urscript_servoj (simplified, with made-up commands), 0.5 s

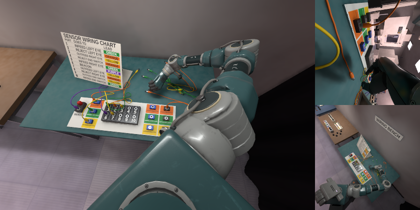R joints 35 77 -70 85 -28 58 5, 436 -311 71, 62 43 -66, -56 83 1, 11, tips 15 28 125, 15 66 126, 6 43 74, -10 40 66, -21 39 59. Torso joints 828. Base. Head -44 64. Camera 96 -50 668, 32 -30 -90, -70 -72 0
servoj([0.6119, 1.3463, -1.2196, 1.4900, -0.4958, 1.0103, 0.0818])
rq_move(225)
set_thumb([0.015, 0.028, 0.125])
set_index([0.015, 0.066, 0.126])
set_middle([0.006, 0.043, 0.074])
set_ring([-0.010, 0.040, 0.066])
set_little([-0.021, 0.039, 0.059])
set_torso([0.828])
set_base([0.000, 0.000, 0.0000])
set_head([-0.7698, 1.1145])

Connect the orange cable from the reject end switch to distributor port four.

servoj([0.6188, 1.3096, -1.2725, 1.4311, -0.4342, 1.0097, -0.0330])
set_thumb([0.014, 0.027, 0.124])
set_index([0.015, 0.066, 0.125])
set_little([-0.021, 0.039, 0.058])
set_base([0.000, 0.000, -0.0001])
set_head([-0.7687, 1.1143])
